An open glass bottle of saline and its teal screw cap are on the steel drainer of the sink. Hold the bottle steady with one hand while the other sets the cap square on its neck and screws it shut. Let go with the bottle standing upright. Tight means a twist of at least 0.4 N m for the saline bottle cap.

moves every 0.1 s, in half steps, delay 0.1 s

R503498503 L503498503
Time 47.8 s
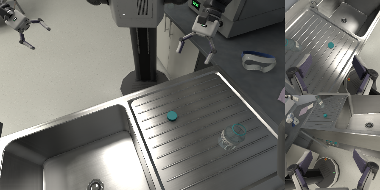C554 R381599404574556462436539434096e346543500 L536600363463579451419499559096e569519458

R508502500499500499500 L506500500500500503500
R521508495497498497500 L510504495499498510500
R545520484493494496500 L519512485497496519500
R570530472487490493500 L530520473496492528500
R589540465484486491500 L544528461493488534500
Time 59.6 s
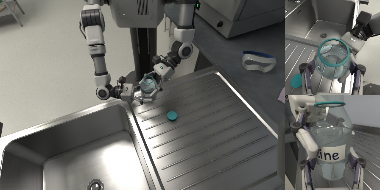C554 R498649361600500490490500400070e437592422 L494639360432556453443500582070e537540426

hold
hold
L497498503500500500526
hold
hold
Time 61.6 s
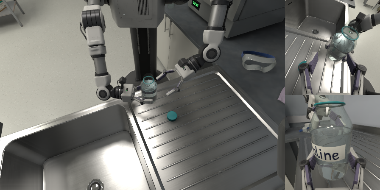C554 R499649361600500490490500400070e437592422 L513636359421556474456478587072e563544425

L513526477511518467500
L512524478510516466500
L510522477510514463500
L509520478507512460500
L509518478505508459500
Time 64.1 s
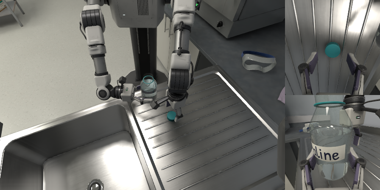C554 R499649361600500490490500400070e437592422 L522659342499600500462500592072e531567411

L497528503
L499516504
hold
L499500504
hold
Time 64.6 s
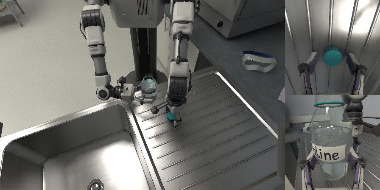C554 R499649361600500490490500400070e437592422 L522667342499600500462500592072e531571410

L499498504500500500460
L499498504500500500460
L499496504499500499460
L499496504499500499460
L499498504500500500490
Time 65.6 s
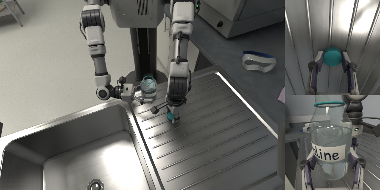C554 R499649361600500490490500400070e437592422 L522667342500600500462500592044e531571410

hold
L499482504
L497462506
L493428507
L486402512
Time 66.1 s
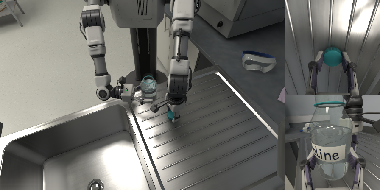C554 R499649361600500490490500400070e437592422 L522663342500600500462500592044e531569411

L480386519
L473382524
L469382528
L466382528
L464382530
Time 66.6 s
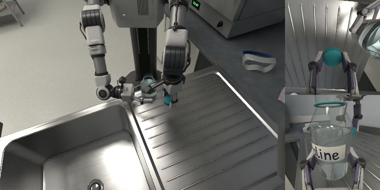C554 R499649361600500491491500400070e437592422 L516636346500600499462501592044e528552419

L462382533
L455388540
L445402548
L434436554
L432472557
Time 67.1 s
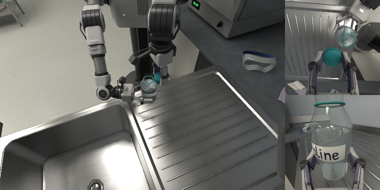C554 R499649361600500491491500400070e437592422 L506610355500600499462501592044e522538430

L445508545
L466528528
L484532515
L495522506
L499508504500498500500
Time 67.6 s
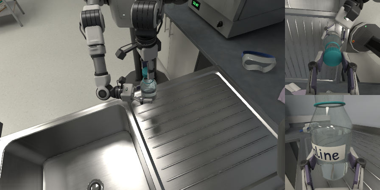C554 R498649361600500490490500400070e437593422 L496613362500600500462500592044e513535437

hold
hold
hold
L500498503
L500500503
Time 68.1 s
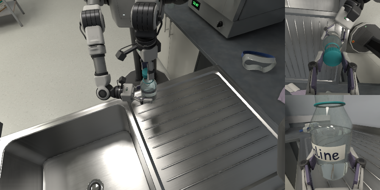C554 R498649361600500490490500400070e437592422 L496614362500600500461500592044e513536436

L499504501
L499508501
L499510501
L500508503
L499508504
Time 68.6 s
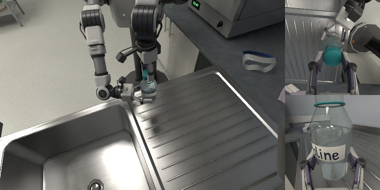C554 R498649361600500490490500400070e437592422 L496616361500600500461500592044e513536436

L499508504
L499508504
L500508503
L500510503
L500510503
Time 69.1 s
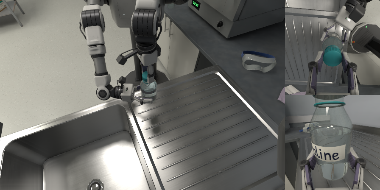C554 R498649361600500490490500400070e437592422 L496618361500600500461500592044e513537435

L499510504
hold
R499496504500500500500 L499498504
hold
hold
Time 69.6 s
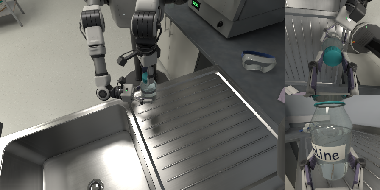C554 R498649361600500490490500400070e437593422 L496619362500600500461500592044e512537435

R500498503
hold
hold
L499496504500502500500
L500498506500520500500
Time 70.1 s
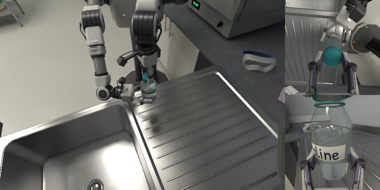C554 R498649361600500490490500400070e437593422 L496620361500600500461500592044e512537435

L500500506500548500500
L502502504500580500500
L500502503500604500500
L500502503500618500500
L499502504500622500500
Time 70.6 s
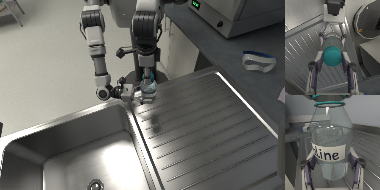C554 R498650361600500490490500400070e437593422 L496620362500600500507500600044e512537435

L499500504500624500500
L499500504500624500500
L500500503500624500500
L500502503499624501500
L500502503499624501500
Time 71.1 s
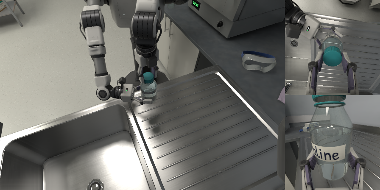C554 R498650361600500490490500400070e437593422 L496620362500600500589499545044e512538435

L499502504499624501500
L497500503499624501500
L497502503499624501500
L497502503499624501500
L499502504500622503500
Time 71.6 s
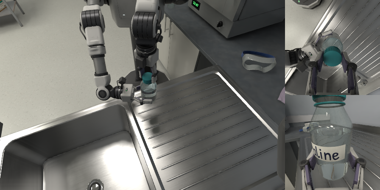C554 R498650361600500490490501400070e437593422 L496620362501600500578499437044e512538435

L499502504501622501500
L499502504501622501500
L499502504501624501500
L499502504501622501500
L499502504501622501500
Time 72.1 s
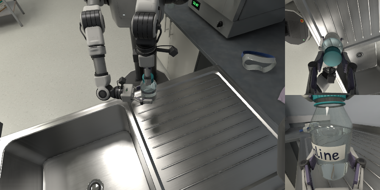C554 R498650361600500490490501400070e437593422 L496620361501600499485499401044e512538435

L499504504501622501500
L499502504503610500500
L499502504503588500500
L499502504501564499500
L499504507500546500500
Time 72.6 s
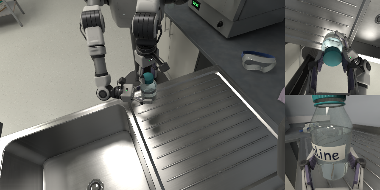C554 R498650361600499490490501400070e437593422 L496621361500600499414500449044e512538435

L499502507500532500500
L500502506501522499500
L499502504503514500500
L500502506
hold
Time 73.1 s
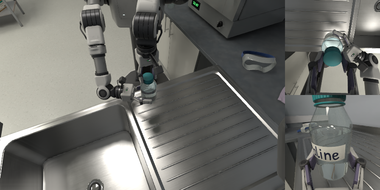C554 R498650361599499487487500401070e438592422 L496621361499600499406499465044e512537435

hold
L499498504500500500500
hold
hold
hold
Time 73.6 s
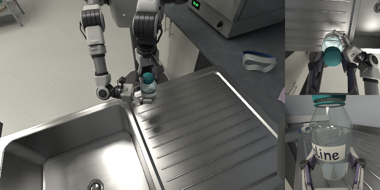C554 R498649361599500488488500401070e437592422 L496620361499600499407499464044e513537435

hold
L500498503500500500500
hold
hold
hold
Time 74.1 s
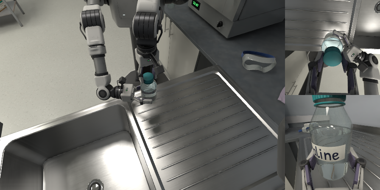C554 R498649361599500489489500401070e437592422 L496620361499600499407499463044e513538435

L499498504500502500540
L499498504500502500540
L499498504497502500540
L500498503497502500532
hold
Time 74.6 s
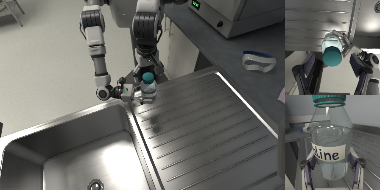C554 R498649361600500491491501400070e437593422 L496621361499600499407499463085e512537435

hold
hold
hold
L500490506
L506482505499500499500
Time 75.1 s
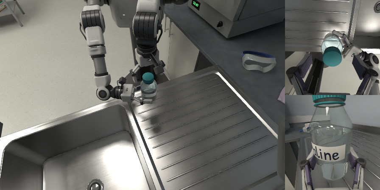C554 R498649361600500490490501400070e437593422 L496620361499600499407499464096e512537435

L527478497491500495500
L550480487483502492500
L568490479480506490500
L577502476478508488500
L578510471475510485500
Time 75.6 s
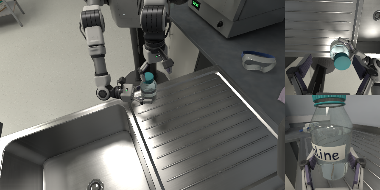C554 R498649361600500490490501400070e437593422 L506617358504599488406500466096e516533437

L575512469473514486500
L572512466471518484500
L568510465471522484500
L560510468470526486500
L550510472471530487500
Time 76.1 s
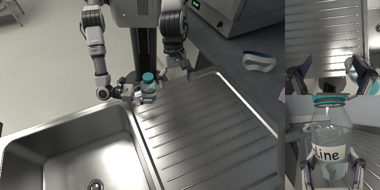C554 R498649361600500490490501400070e437593422 L522620350512594468403504477096e526530437

L537510480471532490500
L528508485474534493500
L517508491476534497500
L507508495477536498500
L497508503480536501500
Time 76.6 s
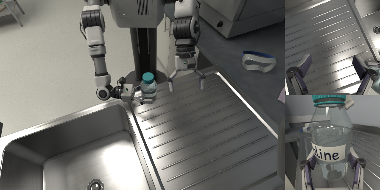C554 R498649361600500490490501400070e437593422 L532623345505583444401509505096e536529437

L489506509482536505500
L481508518483536506500
L476510526483538509500
L470512535485538511500
L468512541488538513500
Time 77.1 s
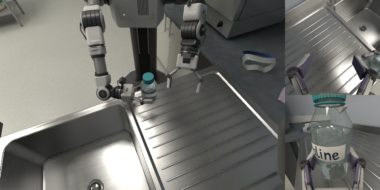C554 R498649361600500490490501400070e437593422 L528625347482573435407508535096e545528437

L462512547489538515500
L457510550491538516500
L453510554491536516500
L450510557492538517500
L446510559494538516500
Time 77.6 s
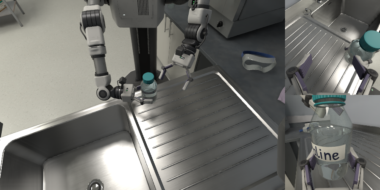C554 R499649361600500490490501400070e437593422 L518628357454564438421502561096e553529437

L443510556495540514500
L438516544495536509500
L435522527495530506500
L434534501497520503500
L440540480
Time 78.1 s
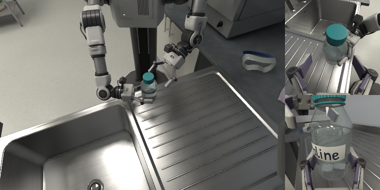C554 R499649361600500490490501400070e437593422 L504632367433556451441500581096e551532433

L449538472
L459530476
L474518484
L486510492
L493504499
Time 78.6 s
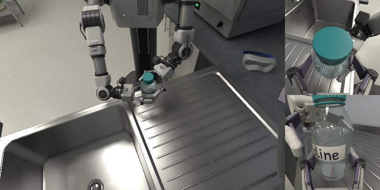C554 R498649361600500490490501400070e437593422 L494639361432556453443499582096e537540426

hold
hold
L499498501499500499460
L500498503499500499460
L499498504500500500460
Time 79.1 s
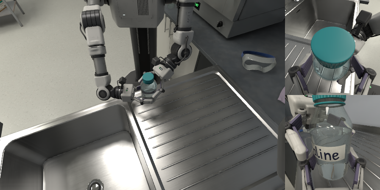C554 R498649361600500490490501400070e437593422 L494640360432556453443500582084e536541425

L499498504500500500460
L496498504500500500490
L496498504500500500490
L496498504500500500490
hold
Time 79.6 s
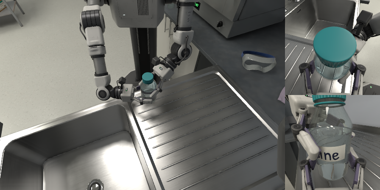C554 R498649361600500490490501400070e437593422 L494640360432556453443500582070e536541426

hold
hold
hold
R499498504
hold
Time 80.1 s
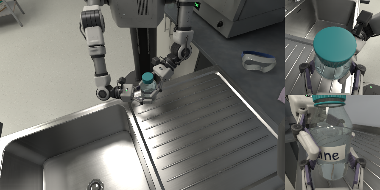C554 R498649361600499490490501400070e437593422 L494640360432556452443500582070e536541426

hold
L499498504
R500496503500500500526
hold
hold
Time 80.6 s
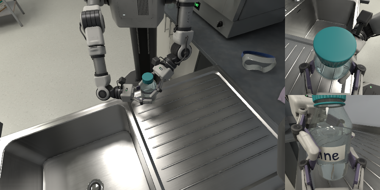C554 R498649361600500490490501400077e437593422 L494641360432556453443500582070e536541425

hold
hold
hold
R489496506 L510494501
R475496507 L523496499
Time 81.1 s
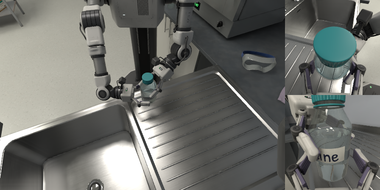C554 R498649361600500490490501400096e437593422 L494641360432556453443500582070e536541425

R449496508 L546496488
R431498510 L564496475500498500500
R416498512 L585494455500492500500
R416496512 L595496444500482500500
R434496510 L602496436500474500500
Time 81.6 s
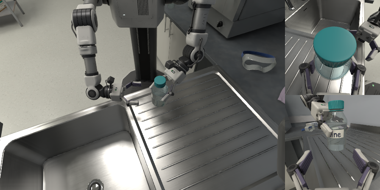C554 R484649363599500490490501401096e429590421 L508640354433556451441500580070e550543424

R456496509 L603496432499466499500
R478498507 L605496431499464499500
L605496431499462499500
L603494432500464500500
L602494431500464500500
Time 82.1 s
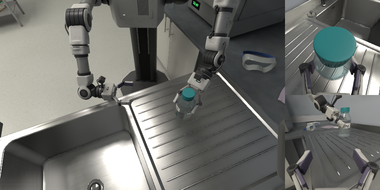C554 R476649363600500490490501400096e422589421 L534641337449556435421500562070e567549423

L603494429499462499500
L603494432499462499500
L603494432499462499500
L602496434500464500500
L595512438499466499500
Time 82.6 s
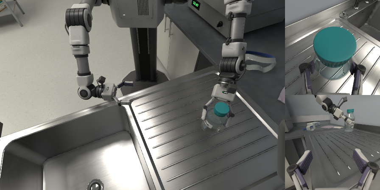C554 R476649363600500490490501400096e422589421 L560641319470556423407500536070e575556421

L584528444499468499500
L555546464499476499500
L528552482
L506542497
L497524503500498500500
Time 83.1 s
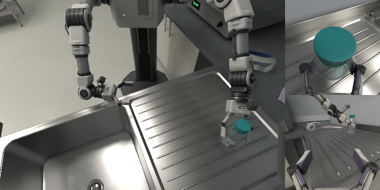C554 R476649363600500490490501400096e422589421 L576651309485556419402500518070e575569415

L493510507
L495504509
hold
L496502507
hold
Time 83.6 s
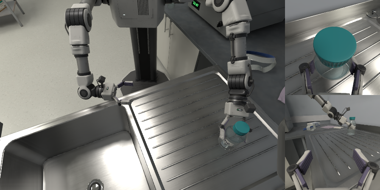C554 R476649364600500490490501400096e422589421 L576654308485556418402500518070e574573414

hold
L496502507501500499526
hold
hold
hold
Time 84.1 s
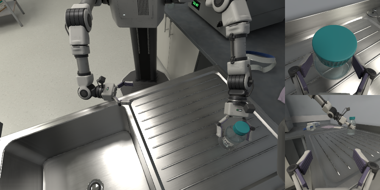C554 R476649363600500490490501400096e422589421 L576654309486556419402500518096e574573414

L498492509
L498482514
L500462524
L503438535
L505418542
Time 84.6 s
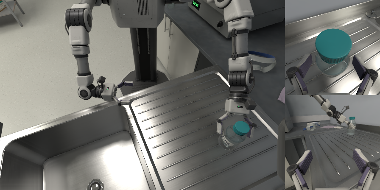C554 R476649363600500490490501400096e422589421 L576651310486556419402500518096e575569416

L503404547
L502402542
L500404535
L500420527
L499442518
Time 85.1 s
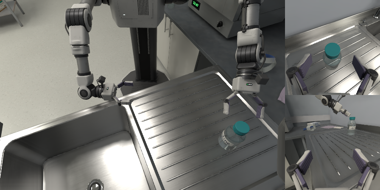C554 R476649364600500491491501400096e422589421 L577628319486556418402500518096e583552428

L499466513
hold
hold
hold
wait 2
L493500507
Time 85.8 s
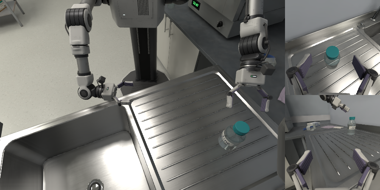C554 R476649364600500490490501400096e422589421 L578622321486556419402500518096e585547432

hold
hold
hold
hold
hold
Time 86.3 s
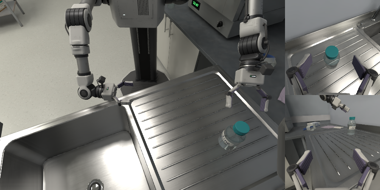C554 R476649364600500490490501400096e422589421 L577622321486556419402500518096e584547432

hold
hold
hold
hold
hold
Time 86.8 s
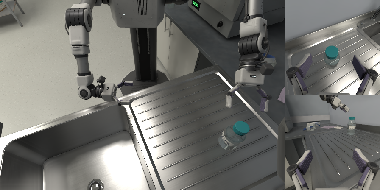C554 R476649364600500490490501400096e422589421 L577622321486556419402500518096e584547432

done
